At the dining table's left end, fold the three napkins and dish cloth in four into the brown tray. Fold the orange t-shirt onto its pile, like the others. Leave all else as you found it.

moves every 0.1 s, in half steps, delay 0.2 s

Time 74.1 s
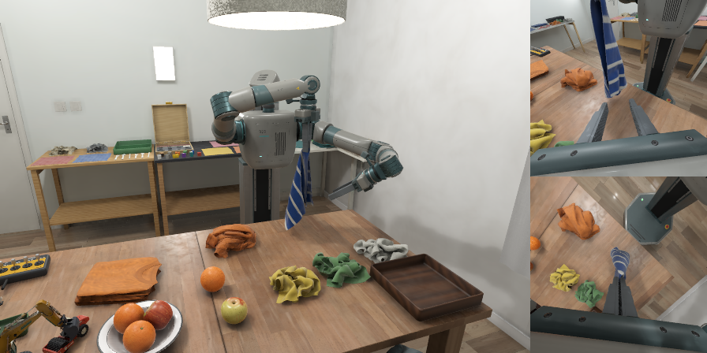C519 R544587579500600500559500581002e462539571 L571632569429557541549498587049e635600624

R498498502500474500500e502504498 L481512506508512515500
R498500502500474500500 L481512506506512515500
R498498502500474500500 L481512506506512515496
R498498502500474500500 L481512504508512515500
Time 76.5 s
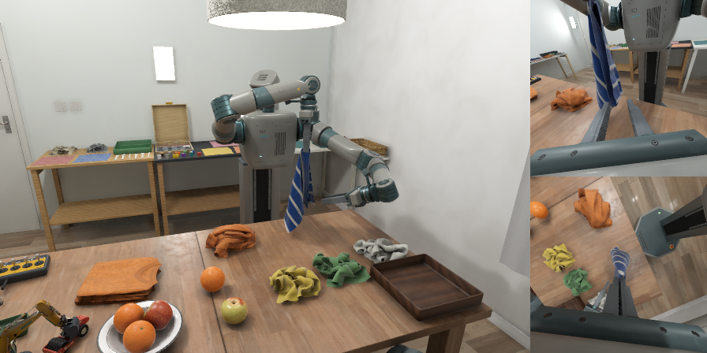C519 R544587579500600500530500595002e462541570 L565638570427537557562500579040e623608616

L473512525
L462516534500500500497
L460516536500500500496
L458516537
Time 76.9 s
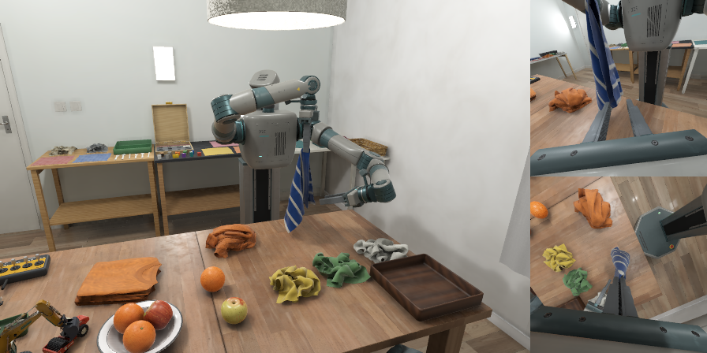C519 R544587579500600500530500595002e462541570 L561640573427537557562500579034e625611619

L453518539e511520513
L456516535
L464512530
L478508520500500500500
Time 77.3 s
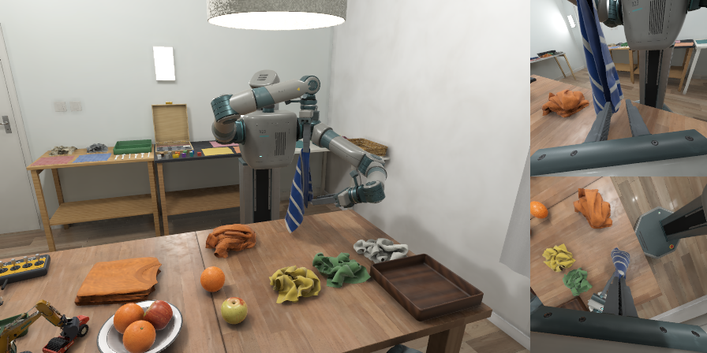C519 R544587579500600500530500595002e462541570 L554643579427537557562500579033e628614622

hold
hold
L498498502500500500488
hold
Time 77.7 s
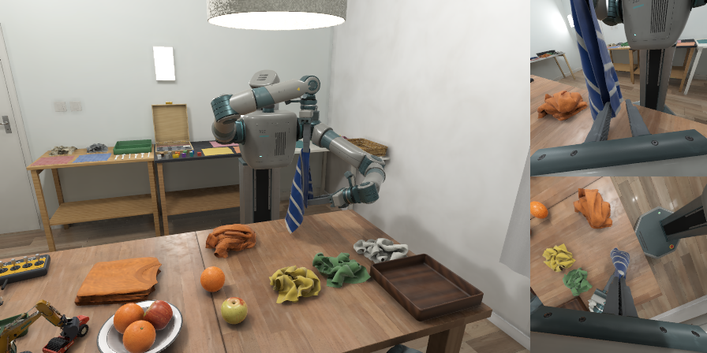C519 R544587579500600500530500595002e462541570 L551644582427537557562500579033e629616623

hold
hold
L498498502500500500489
hold
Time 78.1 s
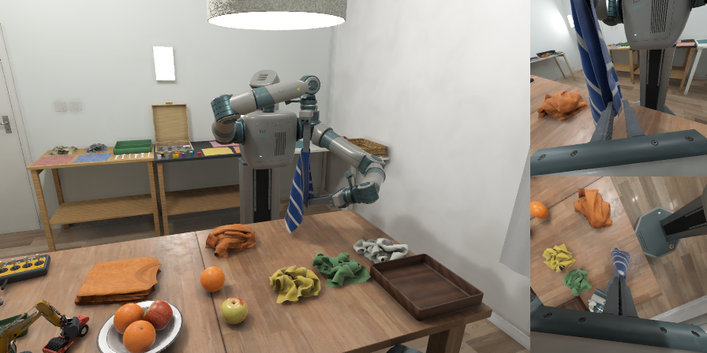C519 R544587579500600500530500595002e462541570 L551644582427537557562500579021e629616623

L498498502500500500490
hold
hold
hold
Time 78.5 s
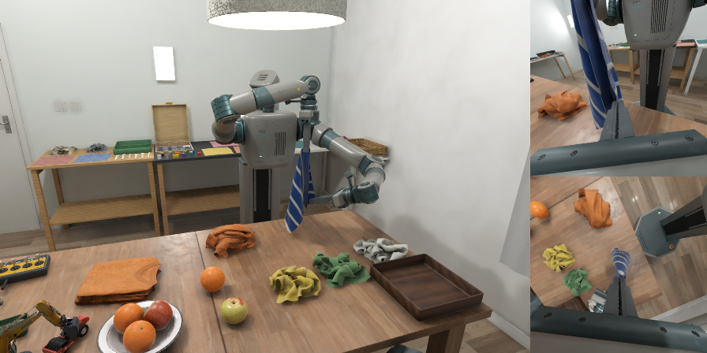C519 R544587579500600500530500595002e462541570 L551644582427537557562500579002e629616623

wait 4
R494498499500512498500 L510494503496494496500
R490498497500526498500 L522488502495490489500
R487498494500536500500 L530484503493486487500
R487498494500538500500 L532482504494484485500
R487500494500540500500e486490502 L532484502494484485500
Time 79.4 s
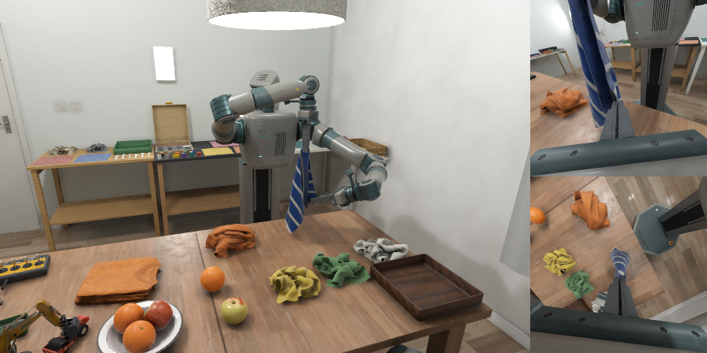C519 R543587578500600500544500590002e461541570 L555642582426543552557499582002e633614626

R487500492498540500500 L530484499494484485500
R487500492498540500500 L528482499491484487500
R485502490500540500500 L528482501491484487500
R485502490500540500500 L526482501493482487500
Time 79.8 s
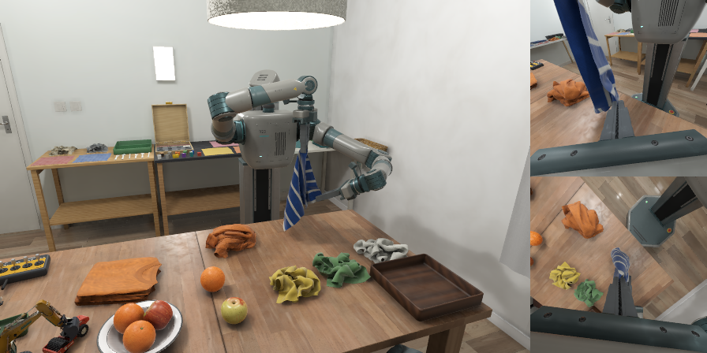C519 R541587577500600500562500578002e458539570 L560640582426550544550498587002e640609632

R485502488500540500500 L524480499494482485500e531466526
R483502488500540500500 L523480497494484485500
R483502490500540498500 L521480496492484485500
R483502490500540498500e482494502 L517480496494484485500
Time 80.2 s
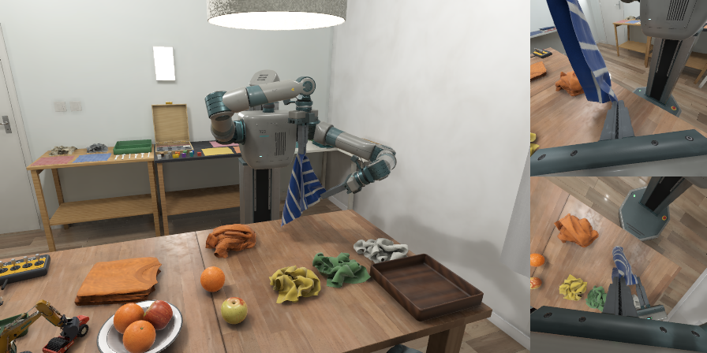C519 R539588575500600500579500561002e455538571 L565637581426559533540498592002e647604637

R483502488500538500500 L517478494494484485500
R483502488500538500500 L513478493493484487500
R481502486500540500500 L511478491492484485500
R481504486500540500500 L509478493494484483500
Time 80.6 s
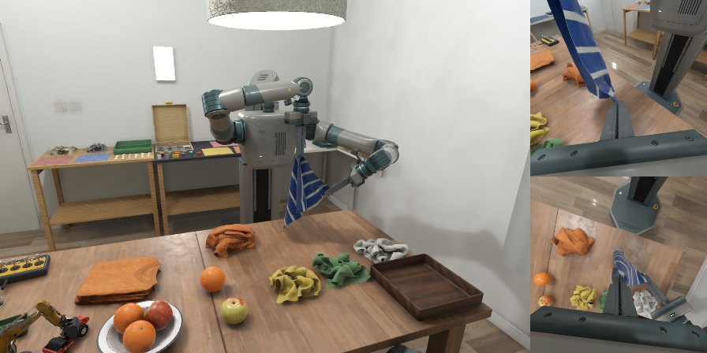C519 R536589572500600500593500537002e452537571 L568633580429567523530499595002e651599641

R479504486500540500500 L507478493496484481500
R479504486500538500500e482496502 L507476493498484482500
R480506484498538500500e482496502 L505476491498484480500
R480508482498538500500e482496502 L505474491498484480500
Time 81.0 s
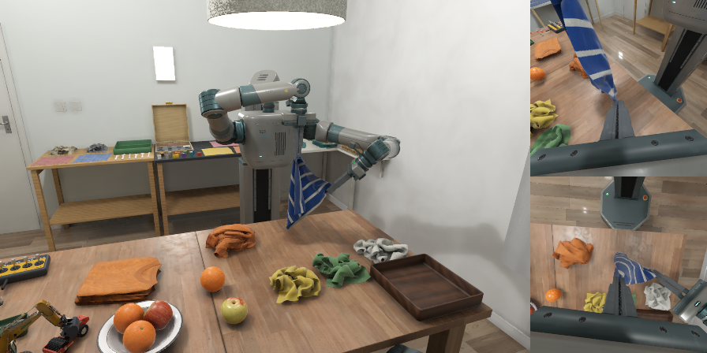C519 R533590570500600500599500517002e449536571 L570630578434574515521499598002e653594643

R478510481500540500500 L505474492498484480500
R476510479500540500500 L507472493498484480500
R478510479500540500500 L507472493498484480500
R478510479500538500500 L507472491500486480500
